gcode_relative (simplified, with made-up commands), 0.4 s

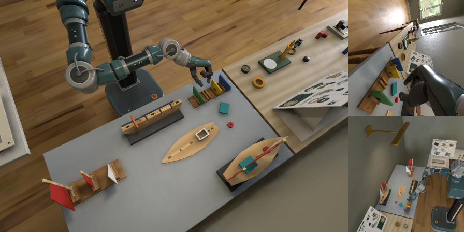R 533 140 111, 65 4 -76, 5 99 10, 11, tips 15 29 124, 15 65 125, 7 44 74, -10 40 66, -22 39 60. Base. Camera 874 -294 825, -34 29 -89, 55 83 6

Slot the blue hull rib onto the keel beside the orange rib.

G91 G1 X2.4 Y83.4 Z-16.0 A-0.2 B0.3 C-0.1 S10.8
